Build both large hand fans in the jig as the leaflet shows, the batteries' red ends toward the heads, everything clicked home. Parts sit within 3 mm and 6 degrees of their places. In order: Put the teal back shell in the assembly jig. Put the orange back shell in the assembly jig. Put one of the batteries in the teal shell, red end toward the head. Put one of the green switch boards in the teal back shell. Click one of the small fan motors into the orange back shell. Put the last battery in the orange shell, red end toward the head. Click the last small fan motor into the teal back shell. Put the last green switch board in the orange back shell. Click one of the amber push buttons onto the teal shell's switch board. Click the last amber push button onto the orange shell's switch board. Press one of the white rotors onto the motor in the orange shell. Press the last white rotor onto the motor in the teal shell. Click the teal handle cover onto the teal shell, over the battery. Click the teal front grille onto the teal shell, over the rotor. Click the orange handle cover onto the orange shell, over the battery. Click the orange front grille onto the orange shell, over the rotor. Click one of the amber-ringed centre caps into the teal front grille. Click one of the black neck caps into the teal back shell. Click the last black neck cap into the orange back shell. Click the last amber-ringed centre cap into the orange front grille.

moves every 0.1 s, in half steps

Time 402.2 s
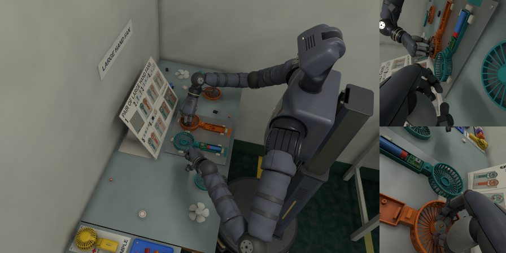C550 R520786496500600499460499409016t515529624i524561626m506561624r490543555l478542551e602748537 L516775424445581518475505403009t518470606i518436608m506457574r490460566l479461560e564729320

R500500500t500501500i500500501m500499500
R500498500t500499500i500502500m500502500
R500494500t500498500i500503500m500503500
R501484502t500497500i500504500m500504500
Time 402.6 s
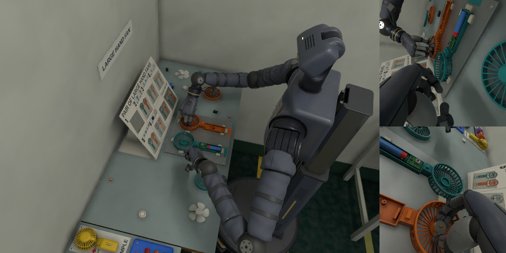C550 R520786496500600500460500409021t515527625i524563626m506563624r490543555l478542551e602748537 L516775424445582518475505403009t518470606i518436608m506457574r490460566l479461560e564729320

R504478505i500502500
R506484515t500500499i500503499r500498502l500499502
R508494521t500501500m500501501r500499504
R505502517i500502500m500501501r500498507l501498506
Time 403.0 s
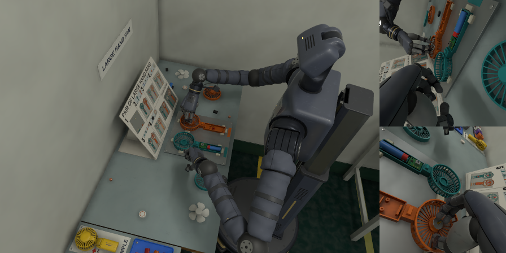C550 R521782499500600500459500409026t515526624i524567625m506566625r490542558l478541553e603747540 L516775424445582518475505403009t518470606i518436608m506457574r490460566l479461560e564729320

R502510508l500499503
R501518502m500501500r500500502
R502522499r500500502l500500502
R502528501502500499500r500500502
